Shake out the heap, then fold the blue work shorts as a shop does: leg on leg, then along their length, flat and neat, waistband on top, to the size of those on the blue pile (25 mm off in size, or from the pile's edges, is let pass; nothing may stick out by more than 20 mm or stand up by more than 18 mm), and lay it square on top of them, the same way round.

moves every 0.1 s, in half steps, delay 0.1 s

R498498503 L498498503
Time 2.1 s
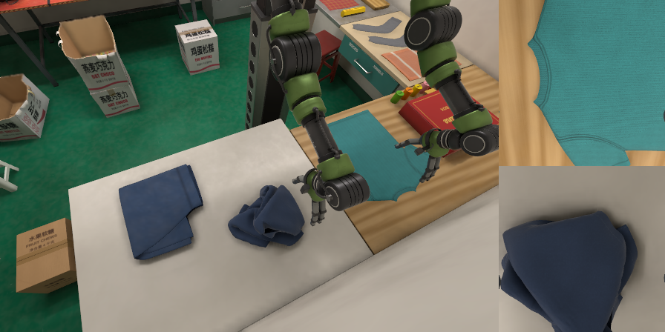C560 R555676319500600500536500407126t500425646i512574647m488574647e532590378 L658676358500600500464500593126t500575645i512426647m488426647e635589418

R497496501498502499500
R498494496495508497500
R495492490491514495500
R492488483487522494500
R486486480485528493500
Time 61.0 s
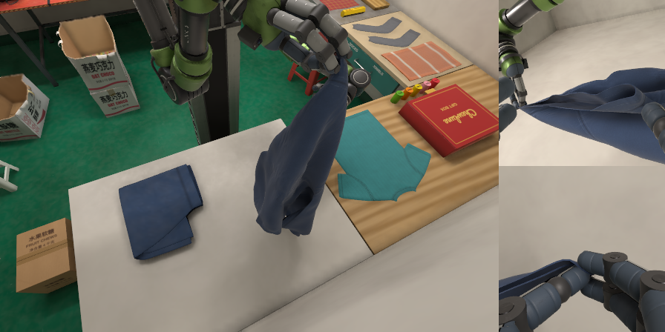C560 R530547315572503430473409468000t500497644i512506645m488505645e462608375 L554629372428457445481588456100t500558647i512440648m488440648e527616458

L474502496513494541500t500502499i500499499m500499499
L474504496513494541500t500496500i500504500m500504500
L475504494514496539500t500505499i500499499m500499499
L475504494514496539500t500499500i500499500m500499500
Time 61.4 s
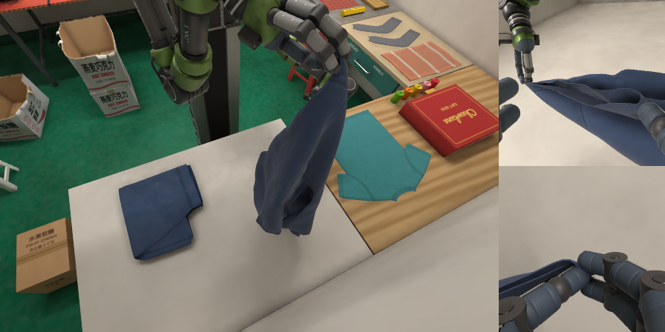C560 R530547315572503430473409468000t500497644i512506645m488505645e462608375 L550629371442446440462584461095t500555646i512443647m488443647e524615461

L475504494516496540500t500493500i500504500m500504500
L475502494516496540500t500500499i500499500m500499500
L475504494517496538500t500495500i500505500m500505500
L475502494517496538500t500504499i500501499m500501499
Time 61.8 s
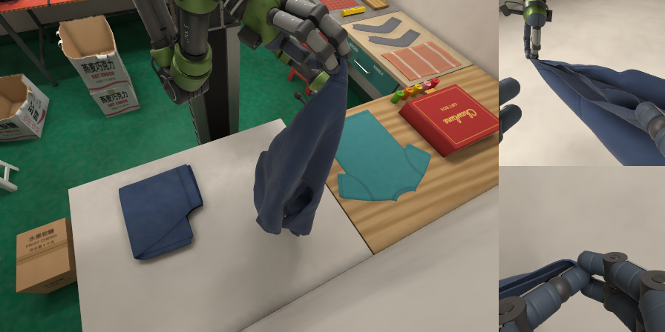C560 R530547315572503430473409468000t500497644i512506645m488505645e462608375 L547629369457439434444576467091t500552646i512444647m488444647e521615465

L476504493518496539500t500497500i500501500m500501500
L476502493518496539500t500492500i500505500m500505500
L476502493519498538500t500501500i500502500m500502500
L476502493519498538500t500499500i500502500m500502500
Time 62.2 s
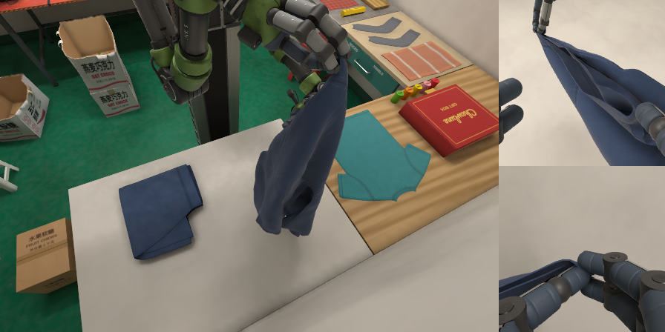C560 R530547315572503430473409468000t500497644i512506645m488505645e462608375 L543630368472438427429564472083t500548646i512447647m488447647e519613471

L477502491520498536500t500504499i500501499m500501499
L476504490522496537500
L476502490522496537500t500501500i500502500m500502500
L476502490522496537500i500501500m500501500
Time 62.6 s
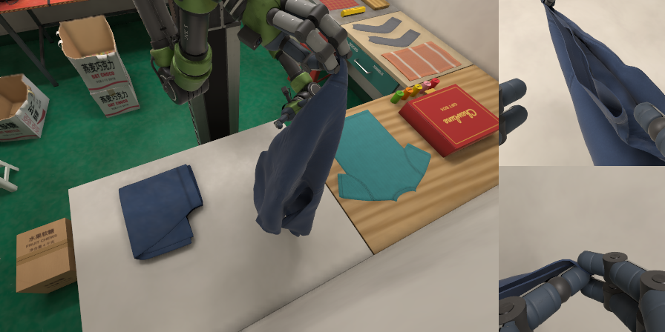C560 R530547315572503430473409468000t500497644i512506645m488505645e462608375 L540631365487443419417551478085t500551645i512449646m488449646e519611477

L477502491522498537500t500499500
L478502489523498535500t500495500i500503500m500503500
L478502489523498535500t500498500i500502500m500502500
L477502488523498535500t500495500i500504500m500504500
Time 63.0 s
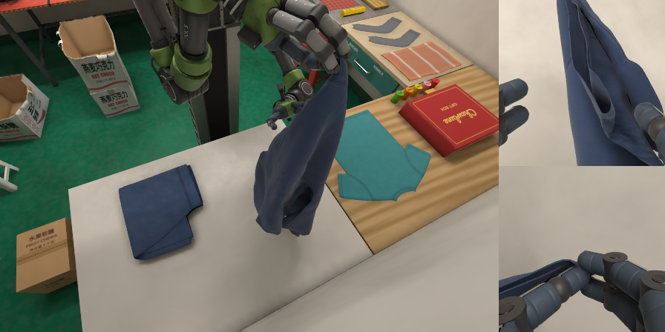C560 R530547315572503430473409468000t500497644i512506645m488505645e462608375 L537631363500452412408534482081t500549645i512451647m488451647e521610484

L478502486523498535500t500499500i500501500m500501500
L478502486526496534500t500496500i500503500m500503500
L478502486526496534500t500499500i500501500m500501500
L480502488523496531500t500501500
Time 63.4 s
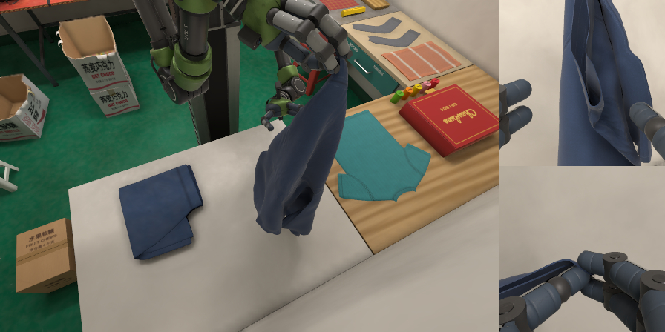C560 R530547315572503430473409468000t500497644i512506645m488505645e462608375 L534632360510466406403517484075t500546646i512454647m488454647e527608490

L481502489521498527500t500501500
L485502491517498522500
L488500493513498517500
L490500497509500512500
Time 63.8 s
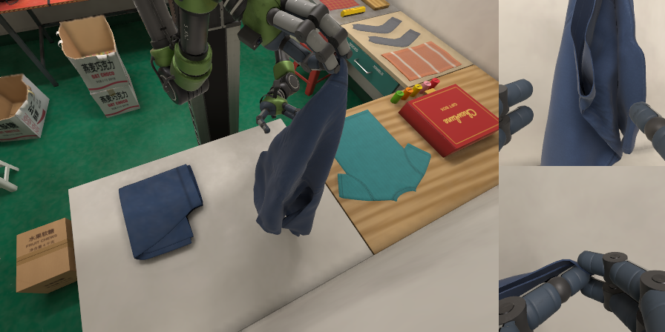C560 R530547315572503430473409468000t500497644i512506645m488505645e462608375 L531633358516479403401503483076t500547646i512454647m488454647e532607493

hold
hold
hold
hold
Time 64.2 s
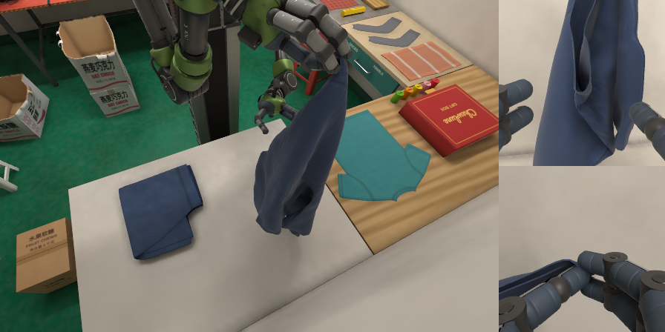C560 R530547315572503430473409468000t500497644i512506645m488505645e462608375 L530633357516483403401499484076t500547646i512454647m488454647e533607493

L500498496t500497500i500502500m500502500
L502498489t500494500i500505500m500505500
L501496479t500498500i500502500m500502500
L499494474t500492500i500507500m500507500
L501494468t500498500i500502500m500502500
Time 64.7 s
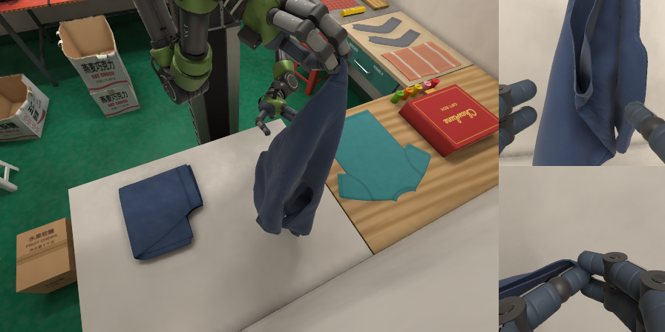C560 R530547315572503430473409468000t500497644i512506645m488505645e462608375 L531633354516483403401499483068t500542646i512457647m488457647e533608491

L501494463i500503500m500503500
L502494462
L501494461t500499500
L501494461t500495500i500503500m500503500
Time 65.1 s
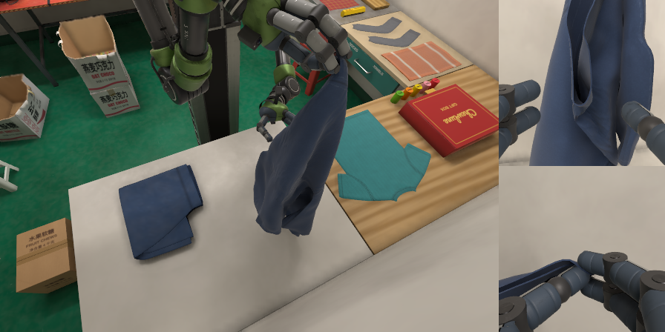C560 R530547315571503430473409468000t500497644i512506645m488505645e462608375 L531632348516483403401500484063t500540646i512460647m488460647e533610485

L502492459t500497500i500503500m500503500
L502492459t500495500i500504500m500504500
L502494462t500489498i500509499m500509499
L501494463t500498500i500501500m500501500
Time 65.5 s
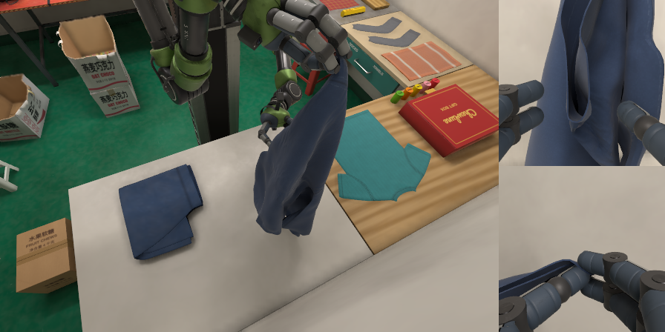C560 R530547315571503430473409468000t500497644i512506645m488505645e462608375 L532631341516483403401500484053t500534645i512464646m488464646e534613479

L502494466t500494499i500505499m500505499
L501494472t500504501i500499501m500499501
L500496481
L499496490
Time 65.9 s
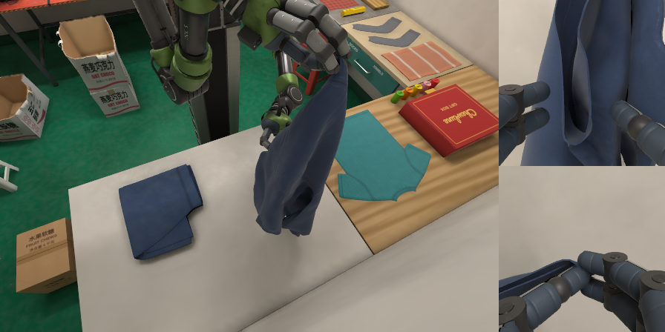C560 R530547315571503430473409468000t500497644i512506645m488505645e462608375 L532630335516483403401500484050t500533645i512466647m488466647e534614475

Lt500502500
hold
hold
L499500502t500495500i500506500m500506500
hold
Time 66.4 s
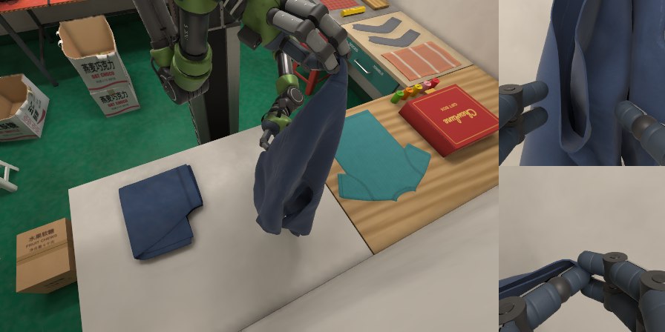C560 R530547315572503430473409468000t500497644i512506645m488505645e462608375 L532630335516483403401499484051t500534645i512466647m488466647e534614474

Lt500495500i500506499m500506499
Lt500495500i500506499m500506499
Lt500495500i500506500m500506500
Lt500495500i500505500m500505500
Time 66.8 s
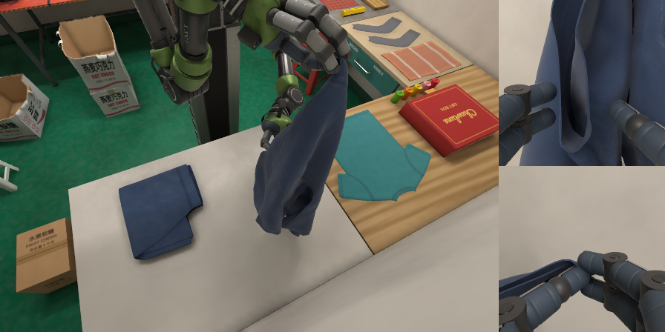C560 R530547315572503430473409468000t500497644i512506645m488505645e462608375 L532630335516483403401500484036t500528646i512474646m488474646e534614474

Lt500495500i500505500m500505500
Lt500495500i500505500m500505500
Lt500495500i500505500m500505500
Lt500495500i500505500m500505500
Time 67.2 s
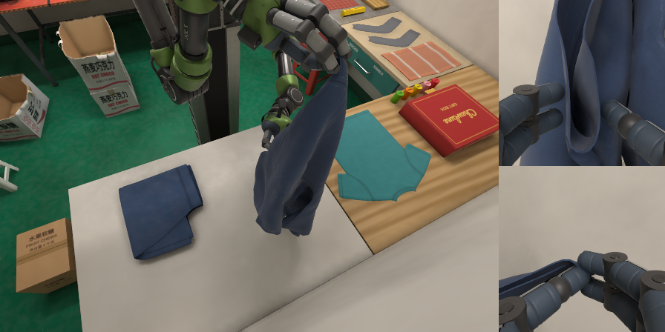C560 R530547315572503430473409468000t500497644i512506645m488505645e462608375 L532630335516483403401500484025t500522646i512480647m488480647e534614474

Lt500495500i500505500m500505500
Lt500495500i500505500m500505500
Lt500495500i500505500m500505500
Lt500495500i500505500m500505500
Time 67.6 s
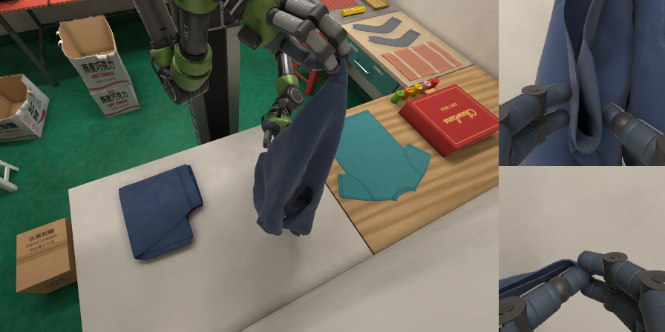C560 R530547315572503430473409468000t500497644i512506645m488505645e462608375 L532630335516483403401500484014t500516646i512485647m488485647e534614474

Lt500495500i500505500m500505500
Lt500495500i500505500m500505500
Lt500495500i500505500m500505500
Lt500495500i500505500m500505500
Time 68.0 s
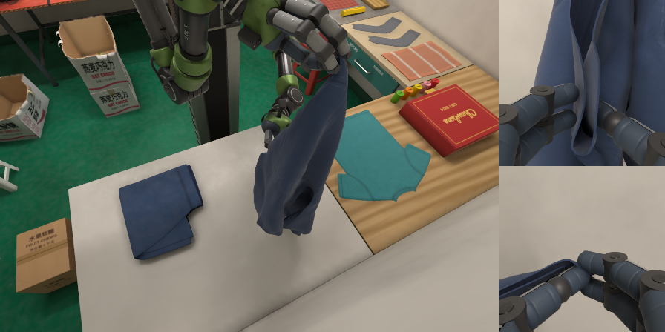C560 R530547315572503430473409468000t500497644i512506645m488505645e462608375 L532630335516483403401500484003t500510646i512490647m488490647e534614474

Lt500495500i500506500m500506500
Lt500494500i500506500m500506500
Lt500494499i500507499m500507499
Lt500492497i500507497m500507497
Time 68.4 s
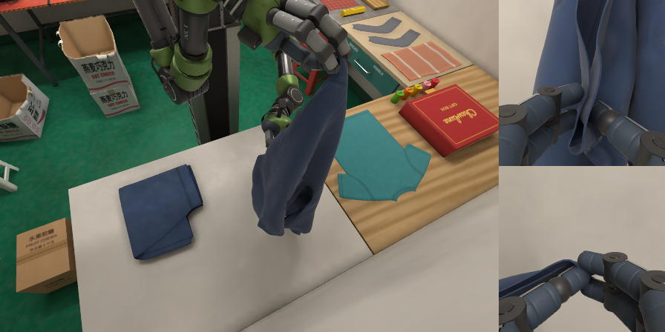C560 R530547315572503430473409468000t500497644i512506645m488505645e462608375 L532630335516483403401500484000t500508647i512494648m488493648e534614474

Lt500480489i500517492m500517492
Lt500470481i500524486m500525486
Lt500467478i500527485m500528484
Li500526485
hold
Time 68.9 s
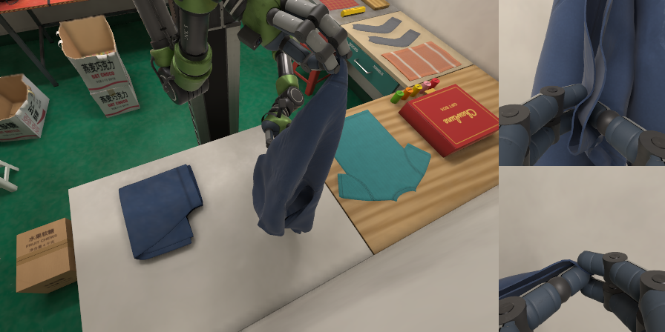C560 R530547315572503430473409468000t500497644i512506645m488505645e462608375 L532630335516483403401500484000t500507646i512496647m488493648e534614474

hold
hold
hold
R494496499 L505496503500500496500
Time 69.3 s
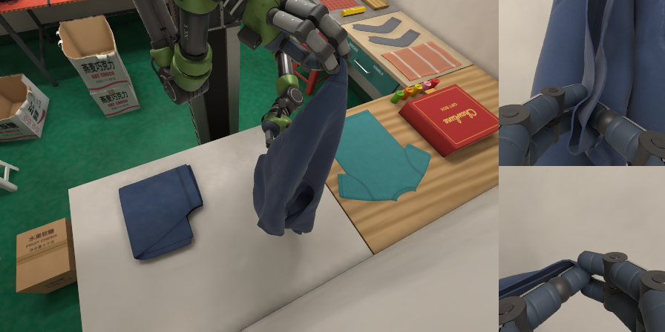C560 R530547315572503430473409468000t500497644i512506645m488505645e462608375 L532630335516483403401500484000t500507646i512496647m488493648e534614474

R489496495499498502500 L511494505502500489500
R480496490498498503500 L522490506506500483500
R473498483497496505500 L531488507508500479500
R468500480497496505500 L538482507509498473500
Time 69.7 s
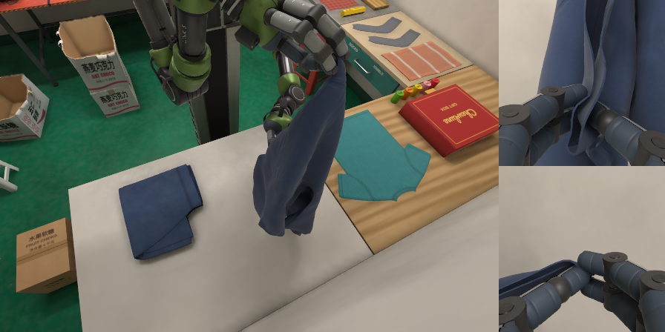C560 R528547314572504431474409468000t500497644i512506645m488505645e462608373 L535629335515484403402506484000t500507646i512496647m488493648e533614475

R463502475495494504500 L544480508510498471500
R462504477494494506500 L545476506511498467500
R461506476494494506500 L547474508511500467500
R462508477496494507500 L545472506511500467500
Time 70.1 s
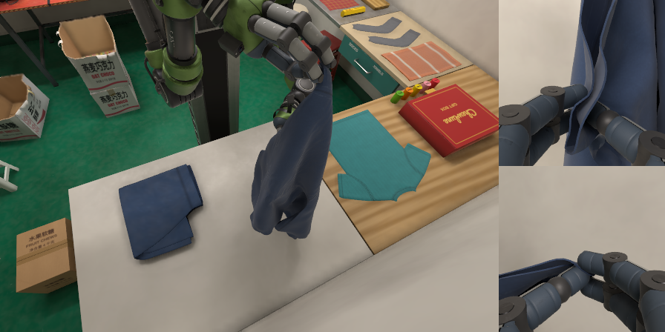C560 R523548310574504433478407470000t500497644i512505645m488505645e458608370 L542626336513487402404524484000t500506646i512496647m488493648e529613476

R463510475496494507500 L545472506513500468500
R465512476496494507500 L545468506513498468500
R467512477494496506500 L545466504513498468500
R466514479494496506500 L545464504511498467500
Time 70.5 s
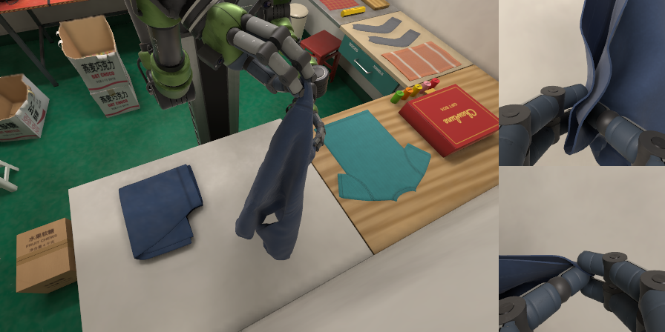C560 R517550305576506436483406471000t500497644i512505645m488505645e454608368 L550622337511492401410542487000t500506646i512496647m488493648e526613474

R467516482494496506500 L543464503511500467500
R468518483494494506500 L540462503511500467500
R469520481496494507500 L538460502511500467500
R471520482496494507500 L537458501511498467500
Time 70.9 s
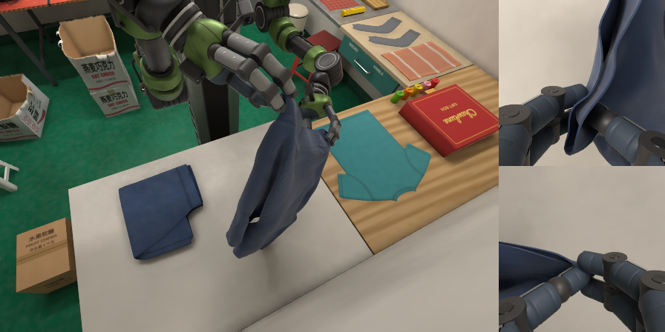C560 R512553301578507438487404474000t500497644i512505645m488505645e450608369 L557616337510497401420560490000t500506646i512496647m488493648e526614471

R472522485496494507500 L538456500511498467500
R473522486496494507500 L536454499512498470500
R475524487496494507500 L536452499512498470500
R475524487496494507500 L534452497513498468500
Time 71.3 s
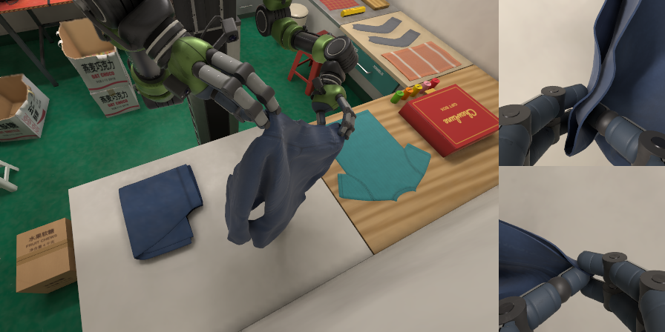C560 R507557298580509441492403475000t500497644i512505645m488505645e447609369 L563609337510502401433574494000t500506646i512496647m488493648e528615466

R477528488496496507500 L533452496511498467500
R478530489496496507500 L531450495511500467500
R480530490496494507500 L527448493511500467500
R482530491496494507500 L525446494513500468500
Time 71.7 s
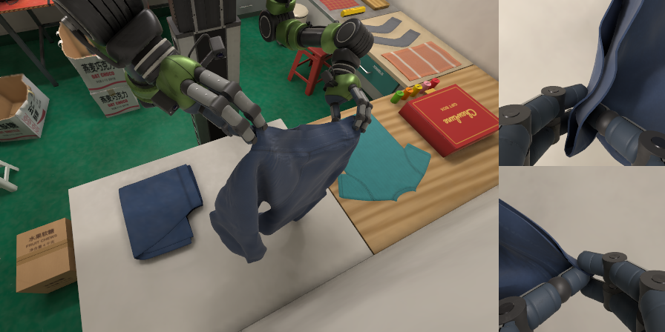C560 R504562296581510443497403478000t500497644i512505645m488505645e445610371 L569601336512506401448586499000t500506646i512496647m488494648e532616459

R485532491494494506500 L523446493513498468500
R486534492494494506500 L523446493511498467500
R488534493494494506500 L522446490511500467500
R489534495496494507500 L519444488511500467500
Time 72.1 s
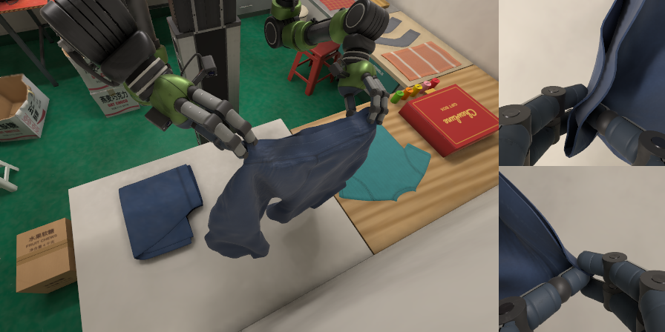C560 R501568294583512446501402480000t500497644i512505645m488505645e443611374 L573593334514511402465594506000t500506646i512496647m488494648e537617450

R490534497496496507500 L516444489510500469500
R492532498496496507500 L513448489510498471500
R497530498496496507500 L511452490509500473500
R497524501497496505500 L510460492507500476500
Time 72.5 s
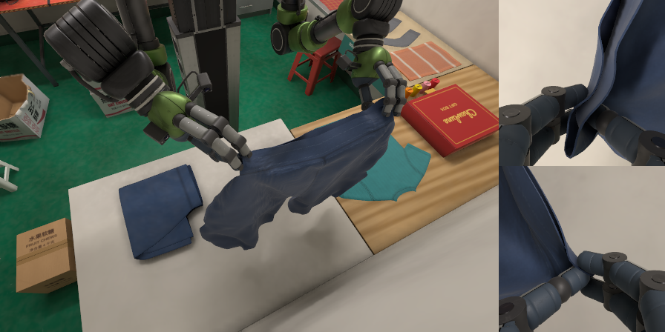C560 R500574293584514448505402483000t500497644i512505645m488505645e442612377 L576584332516515402483598512000t500506646i512496647m488494648e542616441

R497518501 L506468494506500483500
R499508502499498502500 L504480498
hold
hold
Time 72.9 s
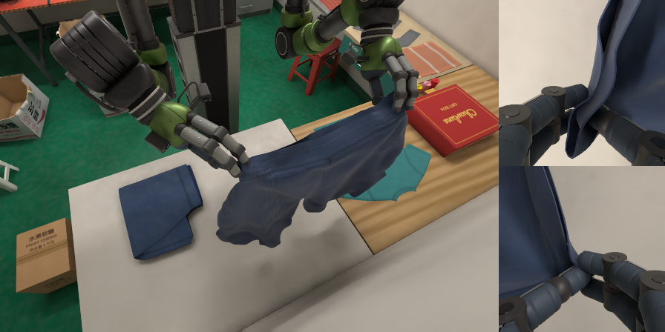C560 R500577292585515449507402484000t500497644i512505645m488505645e442613377 L577579330517517403492598516000t500506646i512496647m488494648e543615436

hold
hold
hold
hold
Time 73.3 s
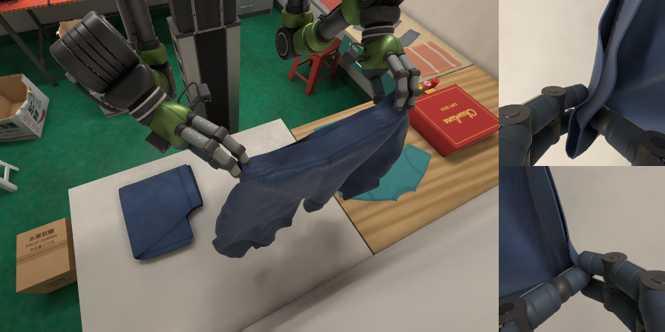C560 R500577292585515449508402484000t500497644i512505645m488505645e442612377 L577579330518517403492598516000t500506646i512496647m488494648e544615436

hold
hold
hold
hold
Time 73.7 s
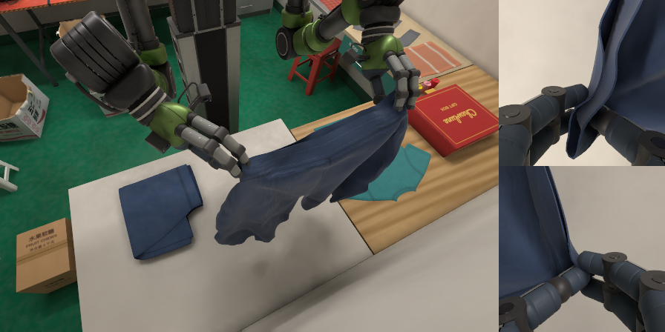C560 R500577292585515449508402484000t500497644i512505645m488505645e442612377 L577579330518517403492598516000t500506646i512496647m488494648e543615436

hold
R500490488 L501488487
R503474469 L503474469
R512442442 L512442442
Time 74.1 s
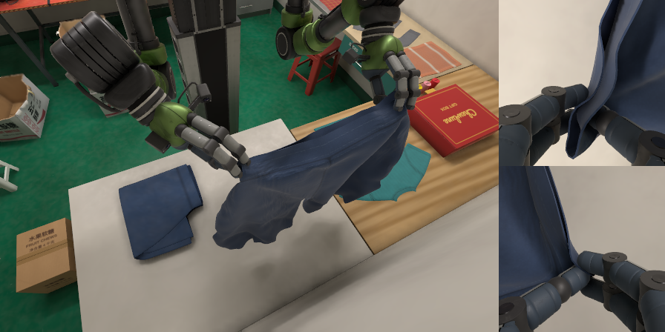C560 R500576292585515449508402484000t500497644i512505645m488505645e442612375 L577578329518517403492598516000t500506646i512496647m488494648e545614433

R516430428 L518430429
R505496454 L505496454
R489568487 L489568487501500498500
R496534476 L496534476
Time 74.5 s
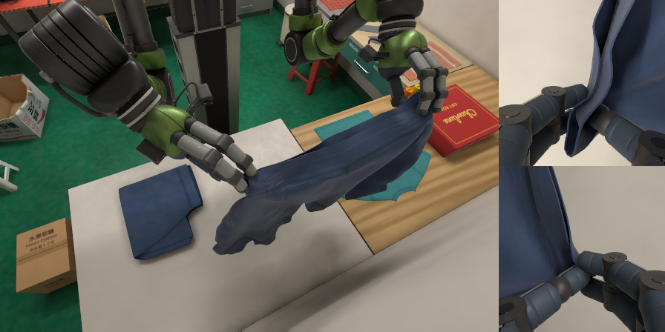C560 R502571281585515449508402484000t500497644i512505645m488505645e444609367 L579573319518517403492598516000t500506646i512496647m488494648e547612425

R511450448 L511448448
R512468453 L513466452
R505556477 L505556477500500500500
R506588483 L508590484
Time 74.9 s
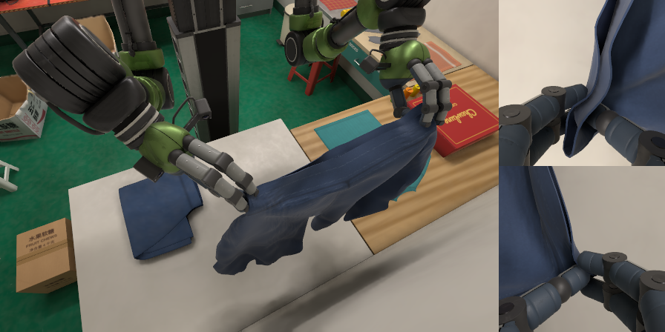C560 R503571275585515449508402484000t500497644i512505645m488505645e444606363 L580573313518517403492598516000t500506646i512497647m488494648e549610420

R516544470 L515546472
R523502455 L524504456
R527500448 L527500448
R522512452 L524510454
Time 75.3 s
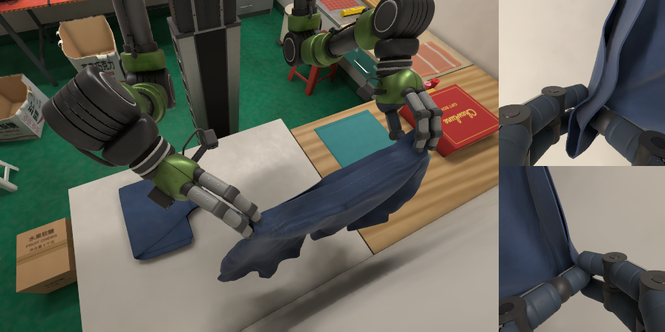C560 R505580270585515449507402484000t500497644i512505645m488505645e445606361 L583582307518516403493599515000t500506646i512497647m488494648e549610420

R517514464 L517512464
R509508482 L509508482
hold
L500496504
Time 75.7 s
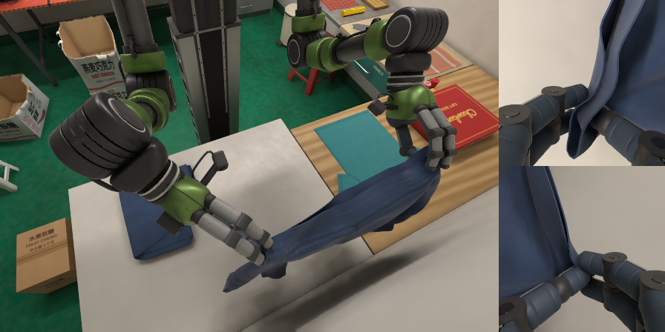C560 R508582263585515449508402484000t500497644i512505645m488505645e446604359 L586584301518517403492598516000t500506646i512497647m488494648e550609417

R499496506
hold
hold
hold
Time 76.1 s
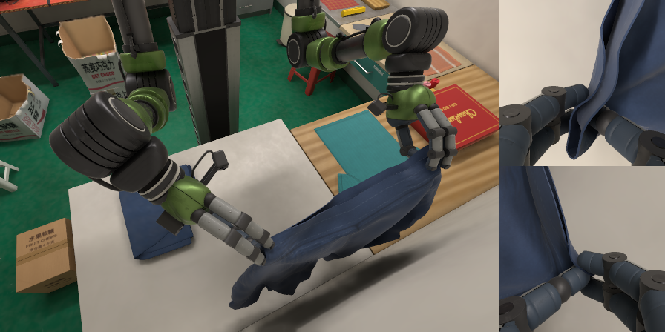C560 R508582263585515449508402484000t500497644i512505645m488505645e446604359 L585584301518517403492598516000t500506646i512497647m488494648e550609417

hold
hold
hold
hold
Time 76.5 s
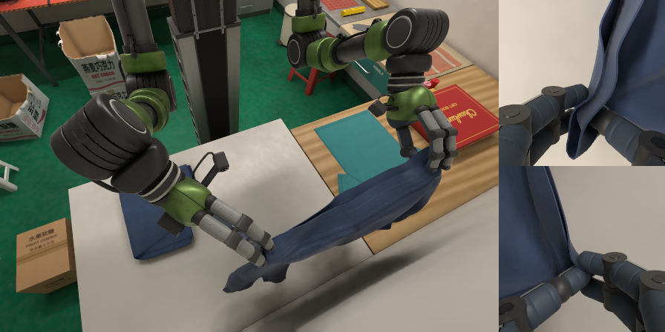C560 R508582263585515449508402484000t500497644i512505645m488505645e446604359 L586584301518517403492598516000t500506646i512497647m488494648e550609417

hold
R500510500 L500510500
R502526497 L502526497
R504546493 L503546495
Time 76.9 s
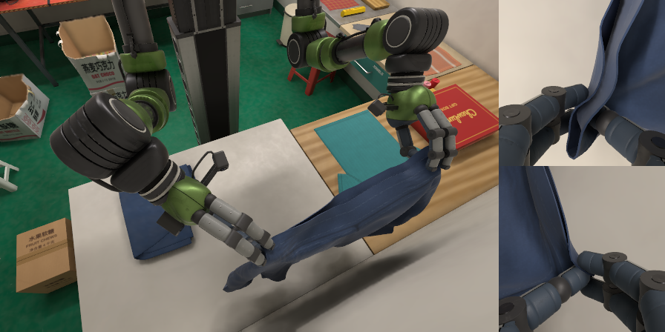C560 R508583263585515449508402484000t500497644i512505645m488505645e446605359 L586585301518517403492598516000t500506646i512497647m488494648e550609418

R503560495 L503560495
R498568508 L498568508
R488568528 L491570527
R477564549 L479564550
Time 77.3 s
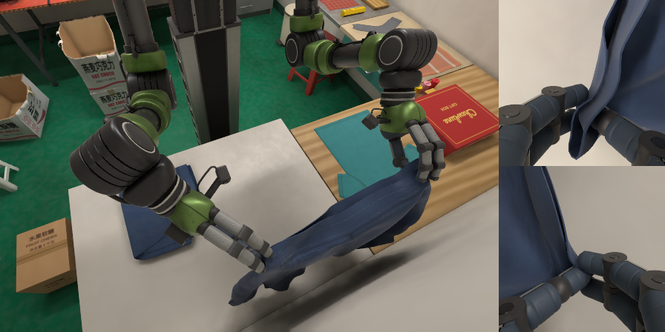C560 R509593262585515449508402484000t500497644i512505645m488505645e445607364 L586595300518517403492598516000t500506646i512497647m488494648e548611423

R470556564 L471558567
R467552574 L467552574500500500500
R466550575502500501500 L466550575502500501500
R467550574503500502500 L469550575503500502500
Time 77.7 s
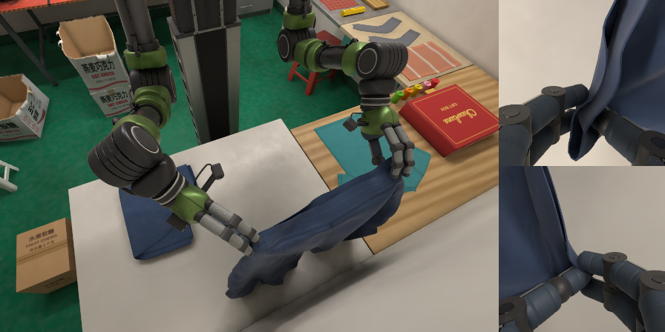C560 R504603272585515449508402484000t500497644i512505645m488505645e442613378 L581605310518517403492598516000t500506646i512497647m488494648e542615436

R469550575505500503500 L469550575505500503500
R469550575505500503500 L470550573506500501500
R469550575505500503500 L469550575506500501500
R469550575505500503500 L468550576506500501500
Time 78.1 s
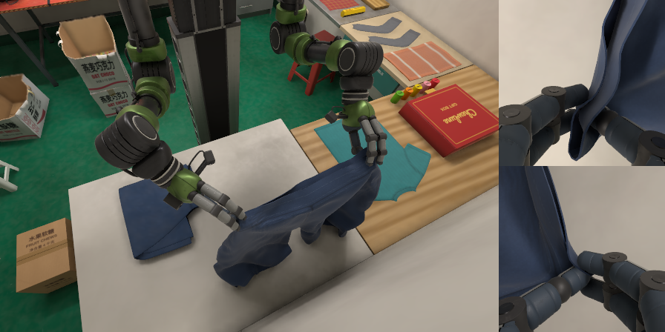C560 R498612285584518449509402481000t500497644i512505645m488505645e439616391 L576614322518520404491598519000t500506646i512496647m488494648e537617450

R469550575505500503500 L468550576507500504500
R469554575508500502500 L470554573507500504500
R470558573510500503500 L472558569509500505500
R470560573511500505500 L474562566511500505500
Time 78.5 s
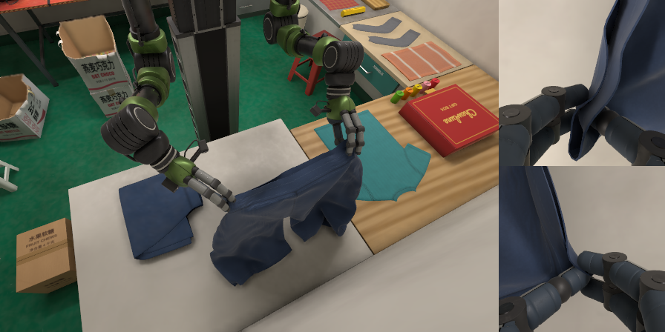C560 R493621297584521450511403477000t500497644i512505645m488505645e436617404 L570623334517524404489597523000t500506646i512496647m488494648e532616463

R471562571510500506500 L472562565511500505500
R469562570510498506500 L472562565511500505500
R469562570510498506500 L472562565511500505500
R468562572511500505500 L472562565511500505500
